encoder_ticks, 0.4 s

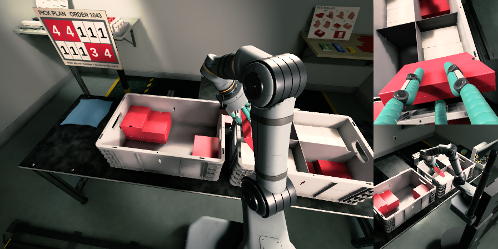R joints -1 -31 19 102 -61 96 -108, 520 5 348, 3 -59 -81, -85 -44 29, 45. Torso joints 739. Base. Head 10 49. Camera 18 181 871, 65 12 -75, 17 -98 0
2040,1700,2263,3211,1357,3137,820,45,739,0,0,2048,2162,2601

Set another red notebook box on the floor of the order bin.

2039,1699,2261,3212,1355,3139,821,14,739,-5,116,2048,2162,2601
